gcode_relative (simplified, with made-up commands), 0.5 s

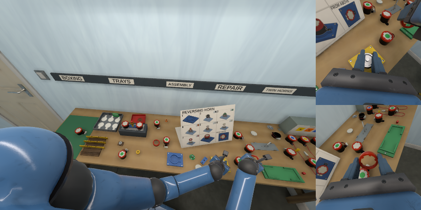R 569 -437 935, 61 -54 -58, -66 -75 0, 52. L 522 -272 888, 65 -42 -63, -54 -84 0, 22. Base. Head 20 44. Camera 108 28 1673, 68 25 -70, 34 -94 0

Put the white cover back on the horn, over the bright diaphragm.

T1 G91 G1 X0.0 Y0.0 Z0.0 A0.0 B0.0 C0.0 S43.6
T2 G91 G1 X-43.6 Y65.7 Z18.4 A-0.7 B-1.4 C2.1 S62.4
